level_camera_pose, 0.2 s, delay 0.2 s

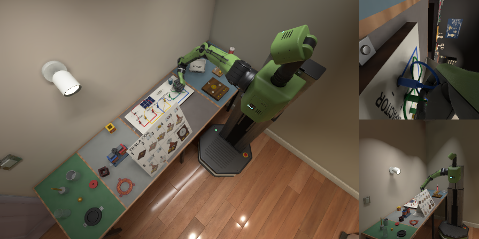R -27 1189 829, -68 54 -50, 59 -1 -81, 0, tips 15 39 104, 19 53 106, 7 45 63, -11 43 56. Base. Camera 1238, 1 90 44, 100 -1 0
R493797457432554450559499419000t500500500i500500500m500500500r500500500 B500500500

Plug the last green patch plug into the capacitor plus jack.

R493797458434554448562499421000t505517490i504482489m500500501
